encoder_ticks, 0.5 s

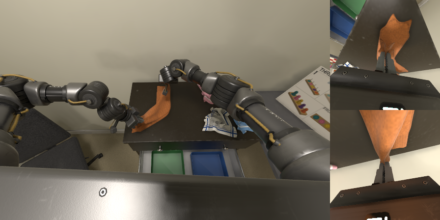R joints 67 -3 -78 48 -45 -47 112, 728 8 459, 61 1 -79, -3 100 0, 3. L joints 71 42 -98 125 -52 -34 104, 436 144 459, 28 -37 -88, 81 59 0, 4. Torso joints 932. Base. Camera 120 3 1052, 54 2 -84, 4 -100 0
2816,2008,1157,2591,1535,1511,3323,3,2856,2521,932,3469,1462,1659,3234,4,932,0,0,2048

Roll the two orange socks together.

2799,1968,1129,2532,1596,1530,3290,1,2810,2568,936,3443,1524,1673,3129,6,932,0,0,2048
